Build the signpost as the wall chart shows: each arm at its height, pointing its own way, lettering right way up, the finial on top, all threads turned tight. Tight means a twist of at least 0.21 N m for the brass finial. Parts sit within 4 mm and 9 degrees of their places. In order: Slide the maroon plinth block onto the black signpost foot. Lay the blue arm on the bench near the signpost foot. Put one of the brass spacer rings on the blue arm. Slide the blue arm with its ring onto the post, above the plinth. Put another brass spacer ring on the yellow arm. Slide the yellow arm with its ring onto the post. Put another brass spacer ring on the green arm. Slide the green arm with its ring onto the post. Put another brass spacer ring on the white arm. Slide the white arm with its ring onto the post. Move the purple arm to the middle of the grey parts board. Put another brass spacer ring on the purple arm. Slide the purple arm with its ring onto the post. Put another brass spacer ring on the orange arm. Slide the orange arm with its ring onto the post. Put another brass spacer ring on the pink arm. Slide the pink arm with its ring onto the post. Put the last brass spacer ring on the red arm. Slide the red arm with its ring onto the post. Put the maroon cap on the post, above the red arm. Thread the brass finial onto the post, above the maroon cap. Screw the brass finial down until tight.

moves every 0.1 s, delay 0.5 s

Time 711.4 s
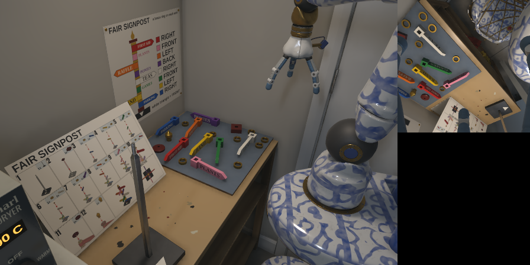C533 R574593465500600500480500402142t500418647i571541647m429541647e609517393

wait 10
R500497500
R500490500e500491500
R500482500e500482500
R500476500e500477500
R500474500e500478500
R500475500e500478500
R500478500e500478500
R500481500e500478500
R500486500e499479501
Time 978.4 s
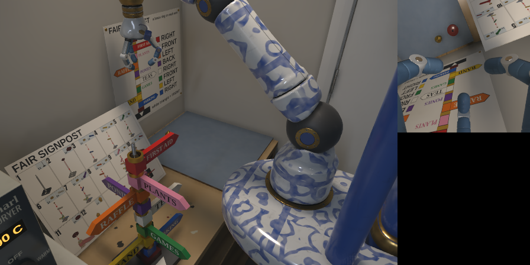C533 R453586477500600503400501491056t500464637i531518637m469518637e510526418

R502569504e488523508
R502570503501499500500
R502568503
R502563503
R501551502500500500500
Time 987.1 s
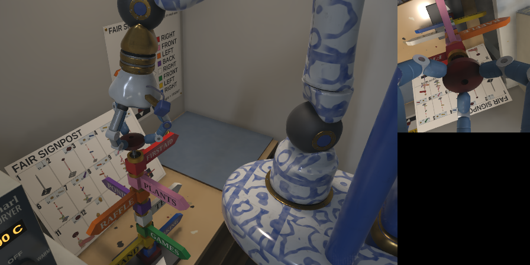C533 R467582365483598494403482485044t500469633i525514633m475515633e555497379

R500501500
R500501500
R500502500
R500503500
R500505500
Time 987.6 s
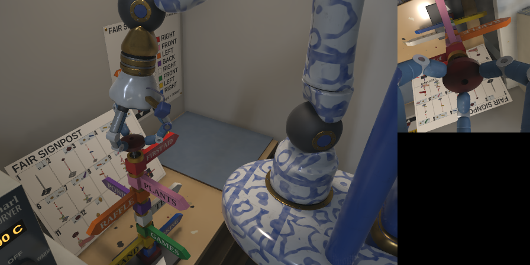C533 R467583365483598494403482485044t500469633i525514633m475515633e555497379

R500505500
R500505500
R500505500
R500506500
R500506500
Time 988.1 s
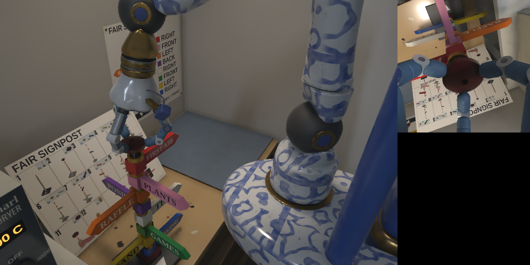C533 R467584365483598494403482485044t500469633i525514633m475515633e555497379

R500505500
R500504500
R500503500
R500502500
R500502501
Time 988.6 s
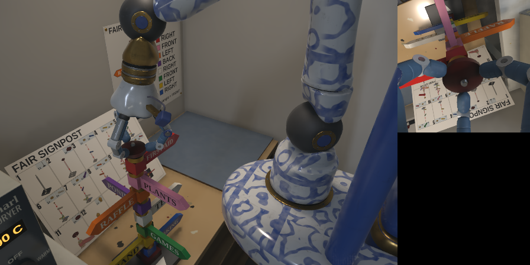C533 R467587365483598494403482485044t500469633i525514633m474515633e554497379

hold
R500500500
hold
hold
hold
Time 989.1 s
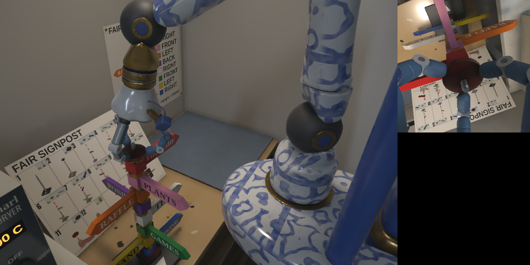C533 R467589365483598494403482485044t500469633i526514633m475515633e553497379

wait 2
Rt500503499i496497498m503497499
R500499500t500501500i499499500m501499500
Rt500500501i501500500m499500500
Rt500499501i501501500m499501500
Rt500498503i502501500m498501500
Rt500497504i503502501m497502501
Rt500495506i507504507m493504507
Rt500494505
Rt500497501m496502504
Rt500498500i500501501
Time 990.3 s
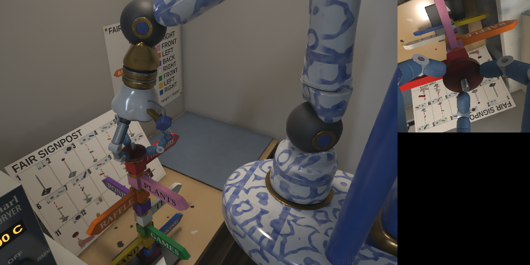C533 R468589365483598494403482485046t500468634i526515633m474515633e553497379

Rt500501499
Rt500501499
hold
Rt500499500
R500497500
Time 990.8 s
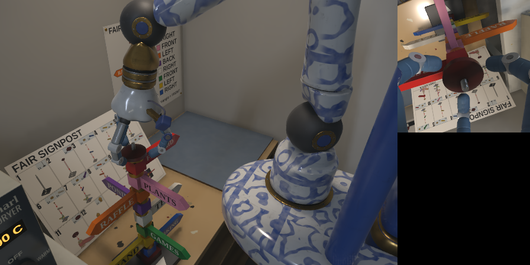C533 R467589365483598494403482485061t500462640i533519640m467519639e553497379

R500487501
R500476502500499500500
R499472506500498500500
R496476512500497499500
R493491523501495499500
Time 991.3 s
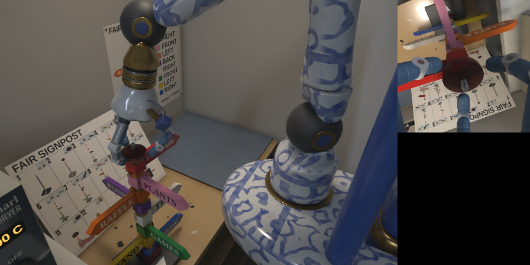C533 R467589365483598494403482485060t500462639i533519640m467519639e553497379

R491507533501492498500
R491521545501489498500
R491529556501487498500
R494533561502487498500
R498533563502486497500
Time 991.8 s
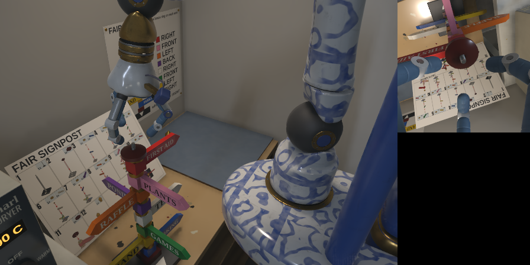C533 R466578369484598494403483482061t500462639i533519640m467519639e556497379

R502533563502486498500
R505534563503486498500
R507534562503487498500
R508534562503487498500
R508535562503487499500
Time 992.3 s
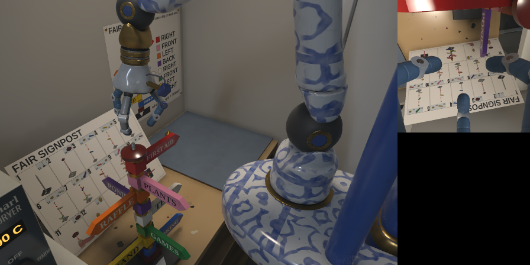C533 R462591395489599493409487461061t500462639i533519640m467519639e544499382

R509536561503488499500
R509537560503489499500
R508537560503489499500
R507538560503490499500
R506539560503491499500
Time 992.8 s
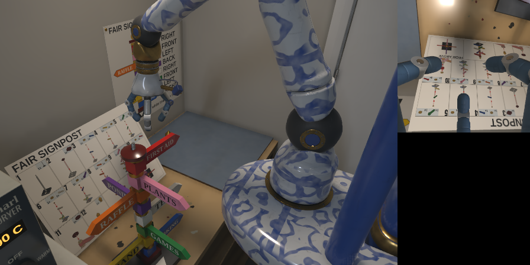C533 R465608428495600493421492439061t500462639i533519640m467519639e529504393

R504539560503492500500e484537539
R503539559503492500500e486541538
R500539559503493500500e489546539
R498539559502494500500e492552539
R496537555502495501500
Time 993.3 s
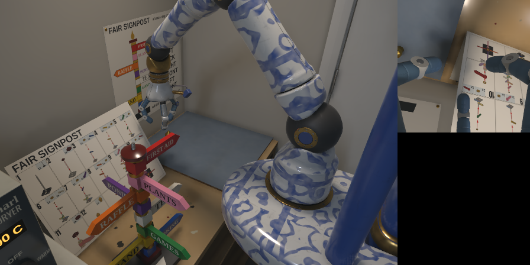C533 R469628459499600496434496425061t500462639i533519640m467519639e517517412

R494534550502496501500
R494526538502497501500
R495517525
R497508512
hold
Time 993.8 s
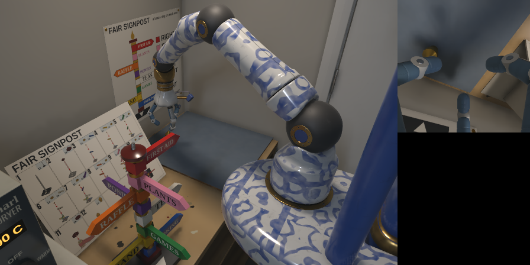C533 R469648490501600498445499416061t500462639i533519640m467519639e510541433

hold
R499499500501500500500
R499501500t500502498i498498497m503499497
R500509500t500505494i496497494m505498494
R500518500i496497494m505498494
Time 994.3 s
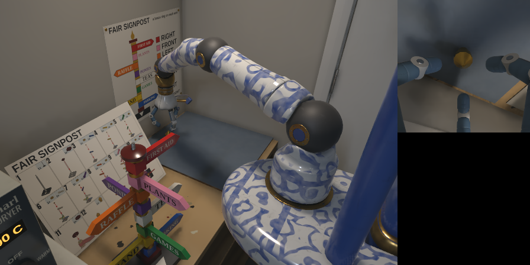C533 R467658505500600499448499414061t500462639i533519640m467519639e510563444

R500526501
R500530500t500501499
R500526500t500501500
R500518500t500501503i495497498m504497498
R500509500t500499502i500500499m500499500
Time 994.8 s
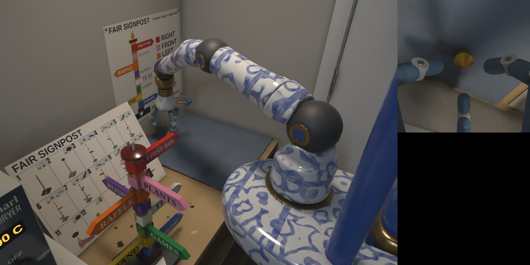C533 R467661505501600500448500414053t500465636i529517635m471517635e509564444

Rt500501499i500500499
Rt500501497i502501501m498501501
hold
Rt500502499i498499501m503499500
Rt500507500i493496500m508496500
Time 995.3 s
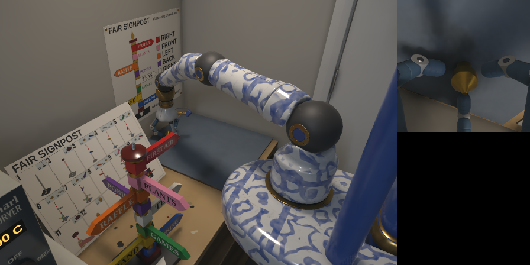C533 R467673505501600500448500414046t500467636i526515632m474515632e509575446

Rt500511500i489494500m511494500
Rt500507500
Rt500504500i495497500
Rt500499499i498499498m501499499
Rt500502497i495497496m504497496
Rt500504497i493496495m506496495
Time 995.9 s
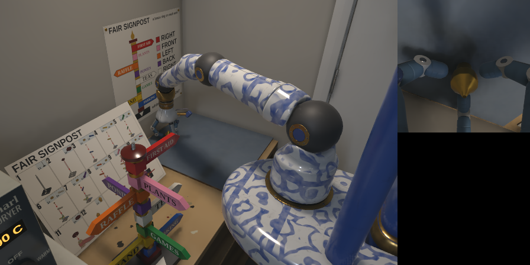C533 R467673505500600500448500414038t500473633i524513633m477513633e509574446

Rm506497496
R500499500
R500497500
R500488500i495496497
R500475500
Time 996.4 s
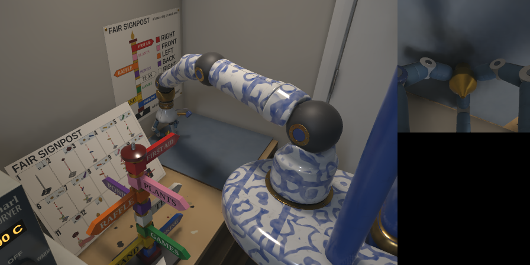C533 R467673505500600500448500414028t500476632i519511632m482510632e509574446

R500458498
R500445495500499500500
R500437489500498500500t500505498i493496496m507497497
R500435483500497500500t500505497i492495495m507496496
R500437474500496500500t500506497m508496496e504446474
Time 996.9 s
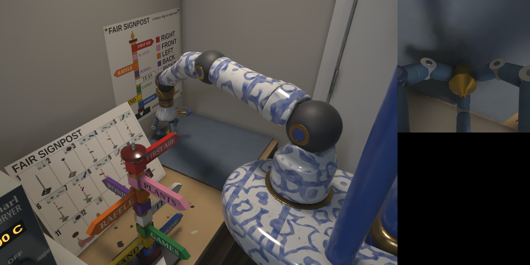C533 R467670505500600500448500414027t500477632i519510632m482510632e509573446

R500441466499495499500
R498447458499493499500
R496453452499491499500m507496496
R492459447499488499500
R486464444499486499500
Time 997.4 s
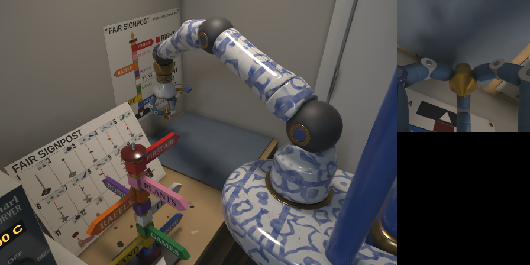C533 R467641500499600501451501413027t500477632i519510632m483510632e511549440

R483468442499484499500
R482471440499483499500
R483472439499482499500
R484474438499482499500
R487475437499481499500
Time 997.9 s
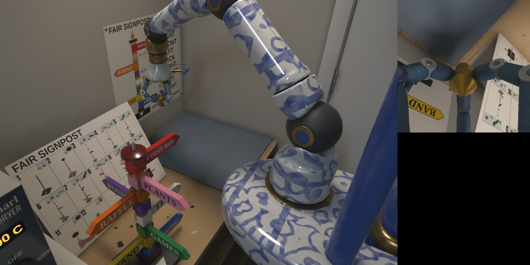C533 R464614473499600501468501405027t500477632i519510632m483510632e517521419

R489475436499481500500
R492476436499480500500
R494477436499480500500
R498477435499479499500
R501477435500479499500
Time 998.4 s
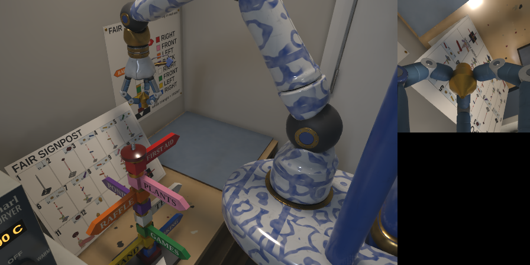C533 R457601445500600501496501400027t500477632i519510632m483510632e521512406

R506477436500479499500
R509478436499478500500
R513477438499478500500
R517477439499478499500
R520478444499479499500
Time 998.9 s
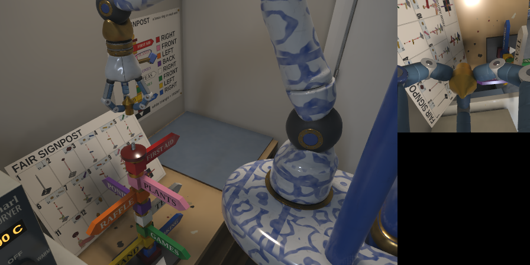C533 R454589411500600501532501405027t500477632i519510632m483510632e529504393

R520480451499480499500
R517484464499485499500
R512489477499490499500
R506495489
hold
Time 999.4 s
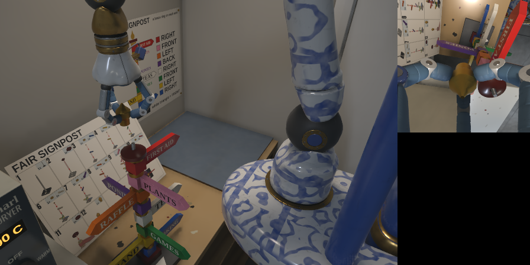C533 R461578379500600501566501425027t500477632i519510632m483510632e540500383

hold
R499499500
R500500500
R500506499500500501500
R499512499
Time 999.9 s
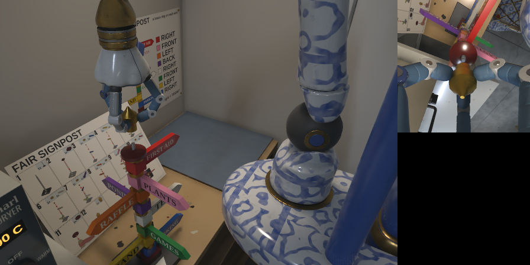C533 R468572365500600501579500439027t500477632i519510632m483510632e547498379

R499514499
R499512500499500501500
R500507500
hold
hold
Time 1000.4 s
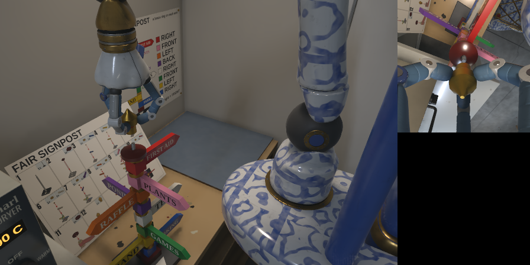C533 R468574365500600501579501439027t500477632i519510632m483510632e547498379

hold
hold
R500500501
R500501501
hold
R500501500
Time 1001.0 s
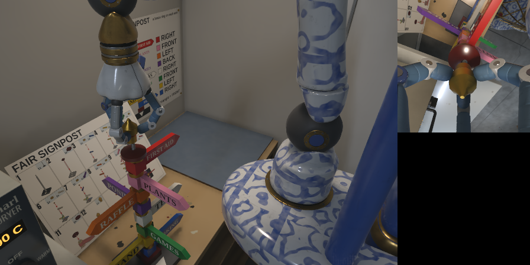C533 R467578365499600500579501439027t500477632i519510632m483510632e546498379

R500501500
R500501500
R501501500
R501501500i492494495m506495496
R500501500
hold
R500501500
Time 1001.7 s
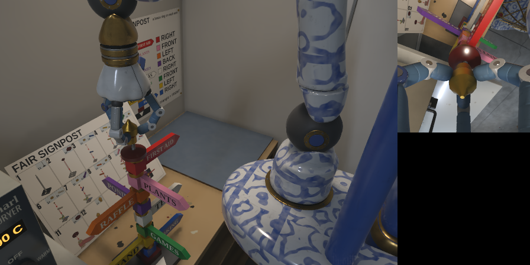C533 R467579365499600500579501439027t500477632i519510632m483510632e546498380

hold
R500501500
R500502500
R500499500
hold
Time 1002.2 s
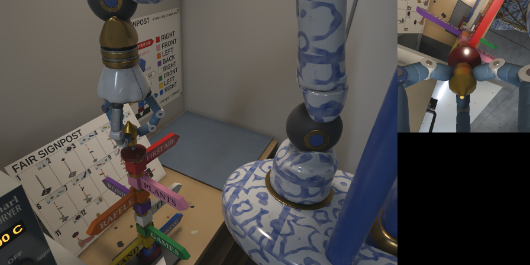C533 R467580365499600500579501439027t500477632i519510632m483509632e546498380

hold
hold
hold
hold
hold
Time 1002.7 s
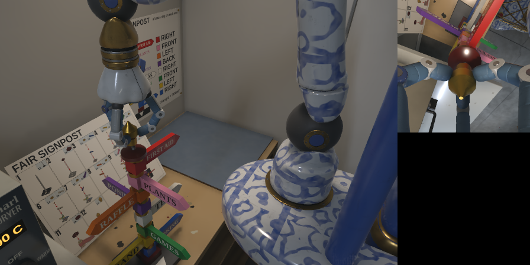C533 R467580365499600500579501439027t500477632i519510632m483509632e546498380

R501500500
R502500500
R502500501t500506496i493494496
hold
R499499501
R499499501
R499500501
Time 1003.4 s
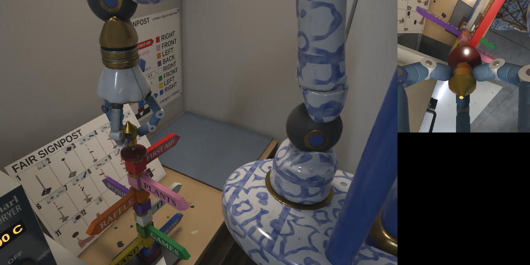C533 R467580365499600500579501439027t500477632i519510632m483509632e546498380

hold
hold
hold
R499500501
hold
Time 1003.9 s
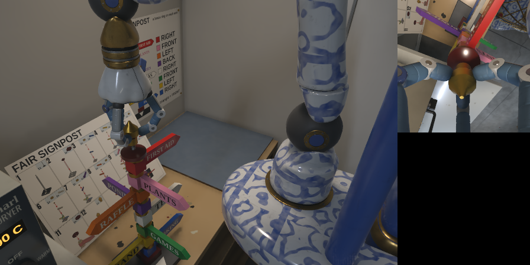C533 R468580365499600500579501439027t500477632i519509632m483509632e546498380

R499500500
R499499499
R499500498
hold
hold
hold
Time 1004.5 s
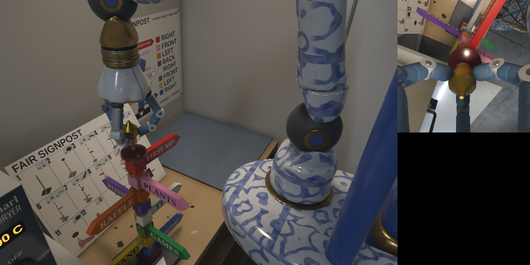C533 R467580366499600500579501439027t500477632i519509632m483509632e546498380

R500500499
hold
R501499499
R502499499
hold
R501500500
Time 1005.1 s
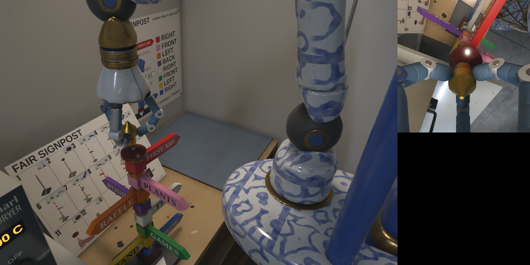C533 R467580365499600500579501439027t500477632i519509632m483509632e545498380

hold
hold
R501500501
R502500501
R502500501
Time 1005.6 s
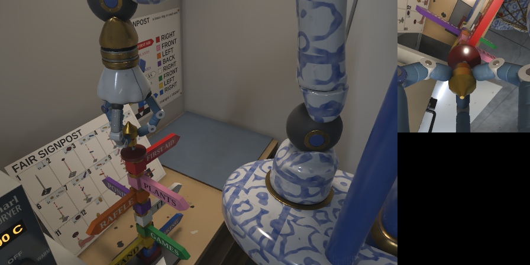C533 R467580364499600500579501439027t500477632i519509632m483509632e546498379

R501499502
R500499502
hold
R500500501
hold
hold
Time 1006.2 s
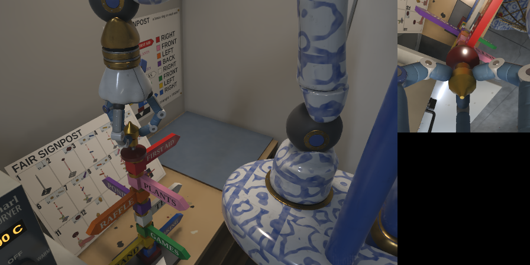C533 R468580365499600500579501439027t500477632i519509632m483509632e547498379

hold
hold
R499500501
R498499501
R498499501
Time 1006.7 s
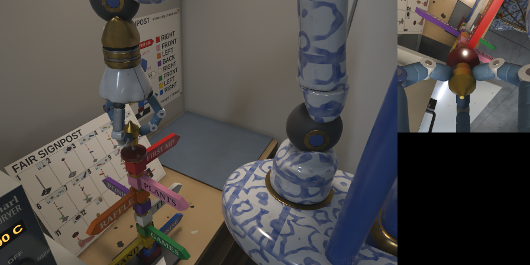C533 R468580365499600500579501439027t500477631i519509632m483509632e547498380

R499500501
R499500500
R499500500
hold
hold
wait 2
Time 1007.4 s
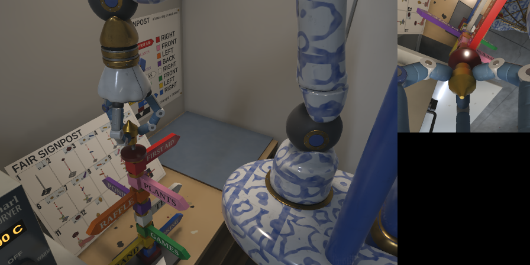C533 R467580366499600500579501439027t500477631i519509632m483509632e546498380

R499500499
hold
R499500499
R499500499
R499500498
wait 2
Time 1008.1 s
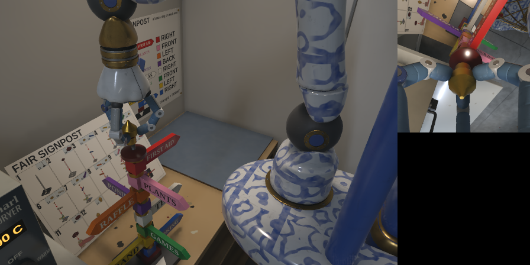C533 R467580366499600500579501439027t500477631i519509632m483509632e545498380

hold
hold
R501499499
hold
R501500498
